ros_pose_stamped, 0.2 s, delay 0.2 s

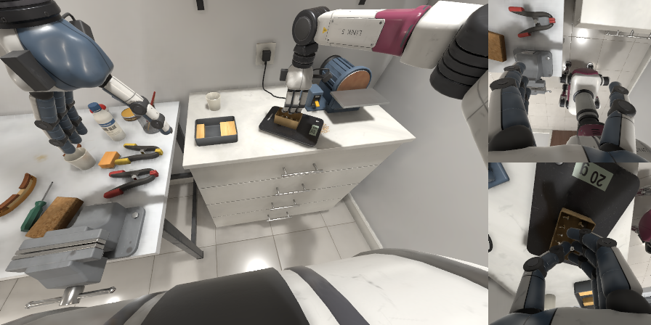R 731 -258 80, -1 0 -100, -98 20 1, 0, tips 0 -7 144, 23 5 146, 0 10 147, -23 3 146. L 489 168 239, 0 0 -100, 0 -100 0, 126, tips 0 76 145, 23 -74 147, 0 -74 147, -23 -74 147. Camera 246 -12 427, 60 -9 -79, -15 -99 0
right_pose: {position: {x: 0.7312, y: -0.2577, z: 0.0796}, orientation: {x: 0.633, y: -0.774, z: -0.003, w: 0.003}}
right_gripper: {position: 0.0000}
right_thumb: {thumb_x: 0.0000, thumb_y: -0.0067, thumb_z: 0.1440}
right_index: {index_x: 0.0230, index_y: 0.0052, index_z: 0.1456}
right_middle: {middle_x: 0.0000, middle_y: 0.0102, middle_z: 0.1471}
right_ring: {ring_x: -0.0230, ring_y: 0.0029, ring_z: 0.1458}
left_pose: {position: {x: 0.4887, y: 0.1685, z: 0.2395}, orientation: {x: 1.000, y: 0.000, z: 0.000, w: 0.002}}
left_gripper: {position: 0.1261}
left_thumb: {thumb_x: 0.0000, thumb_y: 0.0757, thumb_z: 0.1449}
left_index: {index_x: 0.0230, index_y: -0.0741, index_z: 0.1465}
left_middle: {middle_x: 0.0000, middle_y: -0.0741, middle_z: 0.1465}
left_ring: {ring_x: -0.0230, ring_y: -0.0741, ring_z: 0.1465}

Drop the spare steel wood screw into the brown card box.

right_pose: {position: {x: 0.7314, y: -0.2583, z: 0.0717}, orientation: {x: 0.631, y: -0.776, z: 0.000, w: 0.004}}
right_thumb: {thumb_x: 0.0000, thumb_y: -0.0039, thumb_z: 0.1430}
right_index: {index_x: 0.0230, index_y: 0.0058, index_z: 0.1455}
right_middle: {middle_x: 0.0000, middle_y: 0.0063, middle_z: 0.1456}
right_ring: {ring_x: -0.0230, ring_y: 0.0027, ring_z: 0.1458}
left_pose: {position: {x: 0.4887, y: 0.1686, z: 0.2395}, orientation: {x: 1.000, y: 0.000, z: 0.000, w: 0.001}}
